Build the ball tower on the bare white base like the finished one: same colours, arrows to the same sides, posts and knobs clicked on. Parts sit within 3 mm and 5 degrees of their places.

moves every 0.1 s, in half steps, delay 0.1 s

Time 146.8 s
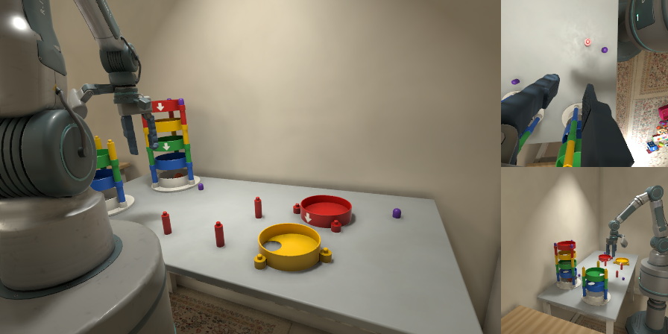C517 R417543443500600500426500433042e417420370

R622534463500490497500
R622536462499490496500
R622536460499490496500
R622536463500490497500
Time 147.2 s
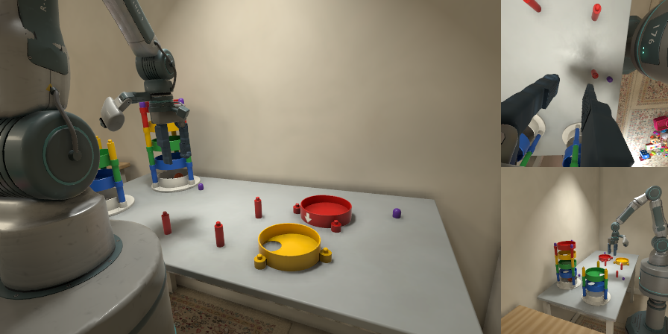C517 R443549435499600500431500428042e424420369

R623538462500490497500
R624540462499490496500
R622540461499490496500
R622540462499490496500
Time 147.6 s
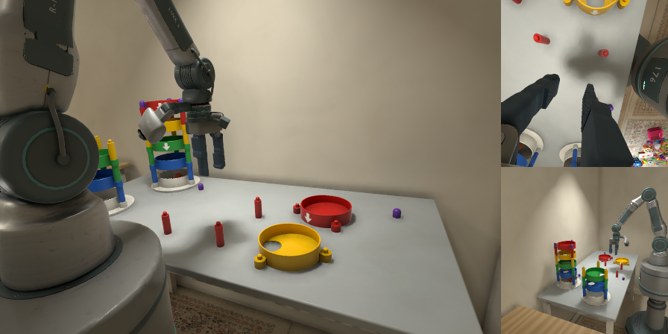C517 R468557427499600500437500423042e434422373

R621542463499490496500
R622544462500490497500
R622546463500488497500
R620550462499490496500
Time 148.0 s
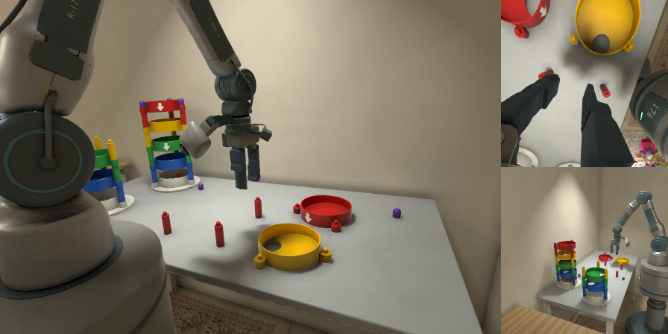C517 R493565419499600501443500418042e448427377

R614552465499490496500
R606554468498490497500
R583552475499492498500
R553546483
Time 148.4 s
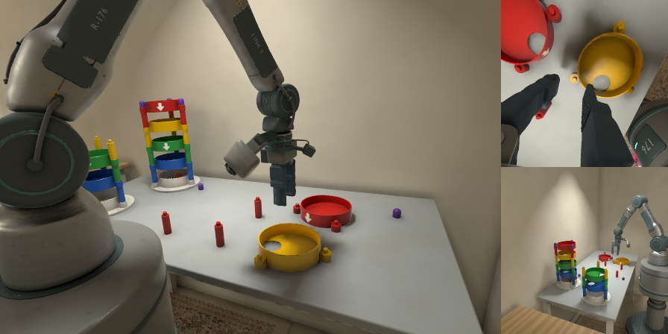C517 R517575412500600501449500414042e466435379

R527530491500498496500
R510514497
hold
R498502501
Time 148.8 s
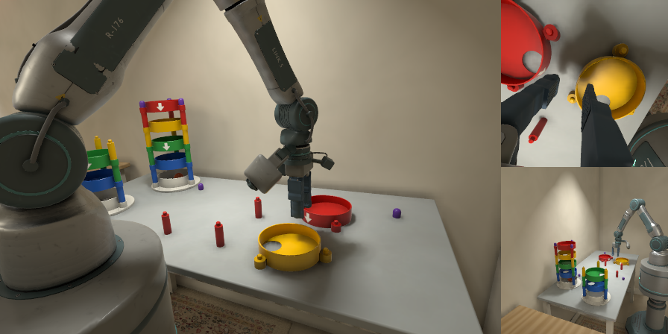C517 R524582409501600500451501413042e473440380

R498502501500500500500
hold
hold
R494518506
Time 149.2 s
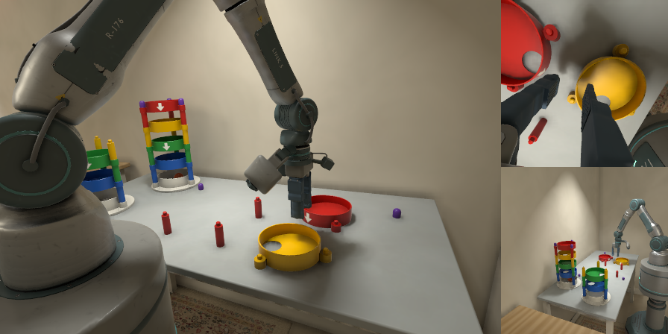C517 R524582409501600500451501413042e473440380

R491536509
R495552512
R501554511
R502548508500500500500
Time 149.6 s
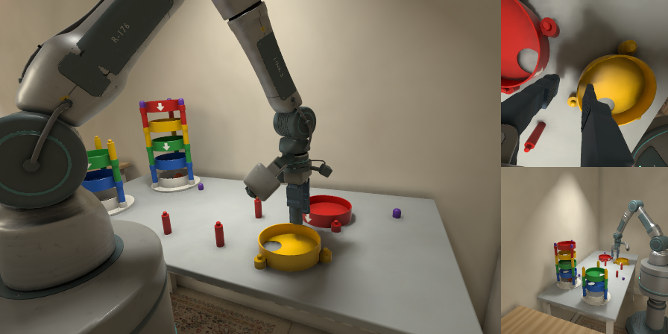C517 R524588411501600500451501413042e476444383

R501536506
R499518503500500500500
hold
R497500499
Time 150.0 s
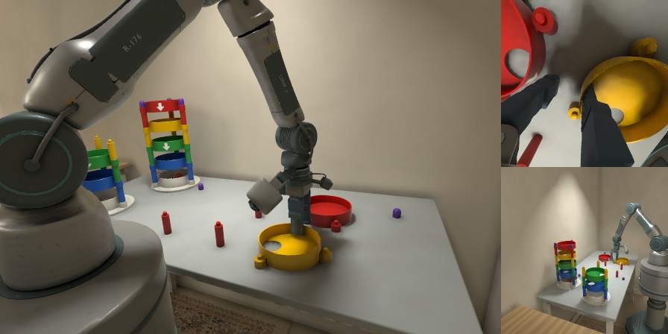C517 R525596412500600500451500413042e480449386

hold
R497502499500500500460
R497500499500500500460
R497500499500500500460
hold
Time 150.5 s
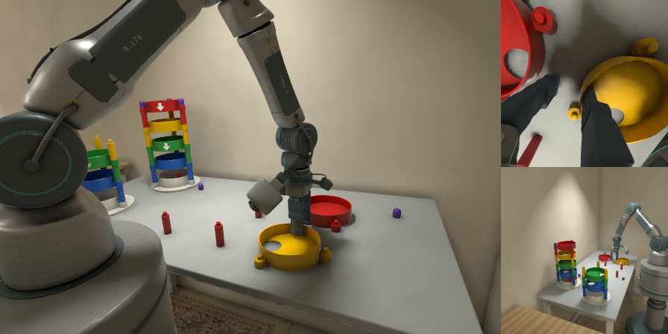C517 R524596412500600500451500413042e480449386

R497500499500500500474
hold
R498496501
R498480501500504500500
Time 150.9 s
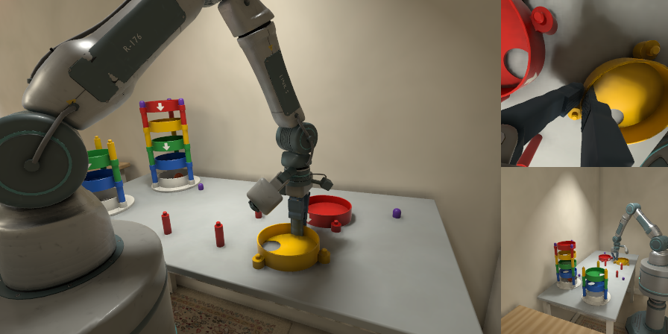C517 R524596412500600500451500413003e480449386

R492456502500508500500
R468428509499518498500
R444410519499528498500
R421406529500534500500
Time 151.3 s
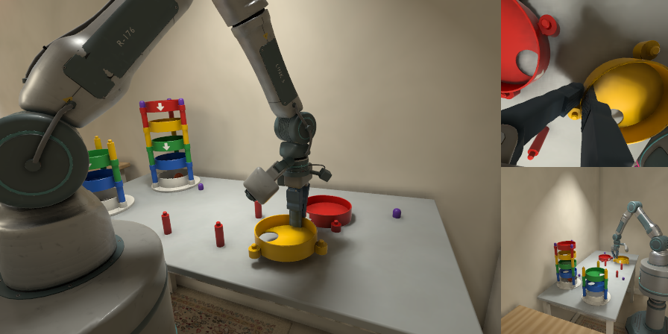C517 R522588413500600500446500416003e475443384

R409414534500536503500
R400424536500538503500
R396428538500538503500
R393432540500538503500
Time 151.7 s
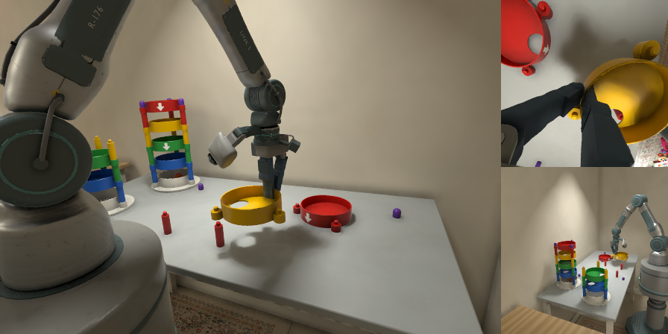C517 R505569420501600500426501433003e456431380

R389436542500538503500
R388440542501536503500
R387442542501536503500
R386444543499538502500
